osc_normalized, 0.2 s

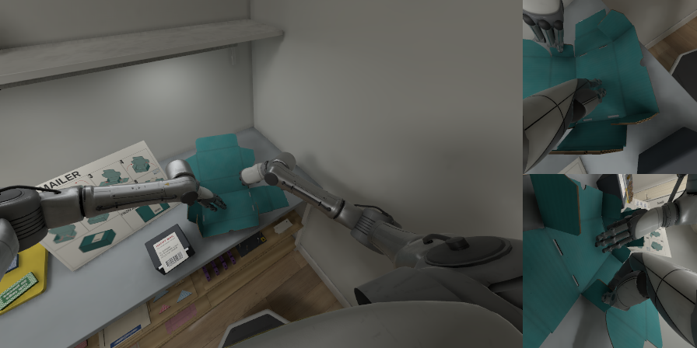R 677 -145 70, 64 2 -77, -4 100 0, 0, tips 17 43 134, 18 58 136, 7 49 68, -11 47 60. L 578 80 46, -14 44 -89, -28 84 46, 37, tips 30 -105 101, 28 -153 107, 12 -163 113, -19 -157 105. Base. Head -19 48. Camera 127 -26 723, 64 -22 -74, -32 -95 0

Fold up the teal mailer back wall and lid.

[0.006, 0.006, 0.005, 0.000, 0.000, 0.000, 1.00, -0.006, -0.063, 0.019, -0.007, 0.064, 0.019, 0.000, 0.000, 0.000, 0.000, 0.000, 0.000, 0.000, 0.000, 0.000, 0.000, 0.000, 0.000, 0.57, 0.000, 0.000, 0.000, 0.000, 0.000, 0.000, -0.012, -0.009, -0.010, 0.000, 0.000, 0.000, 0.000, 0.000, 0.000, 0.000, 0.000]
